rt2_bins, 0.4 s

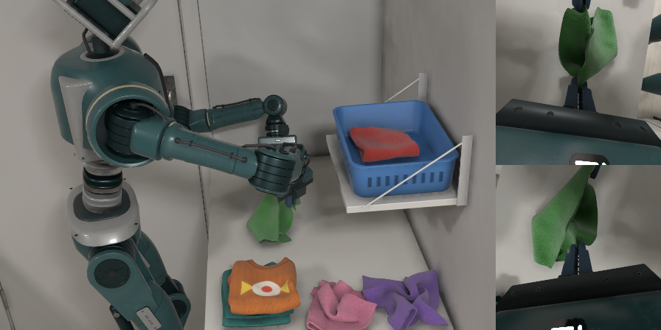R 448 -49 861, 8 42 -90, 95 25 21, 4. L 464 96 855, -14 -47 -87, -96 27 1, 4. Base. Camera -25 -1564 1845, 20 85 -48, 96 -27 -8

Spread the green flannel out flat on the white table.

0 127 126 130 127 129 126 246 128 128 130 128 128 128 255 128 128 128
